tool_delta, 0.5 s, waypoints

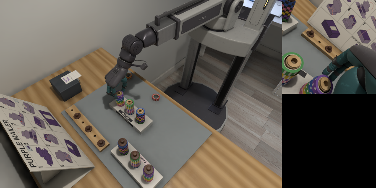R -111 689 581, 0 100 1, -73 1 -68, 34, tips 14 20 122, 24 70 123, 7 68 123, -8 28 64, -17 31 56. Base. Camera 805, -1 77 64, 100 1 0

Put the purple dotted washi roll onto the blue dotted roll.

R491518479500500504507t500497500i500504500m500505500r499500501l499500502 B500500500
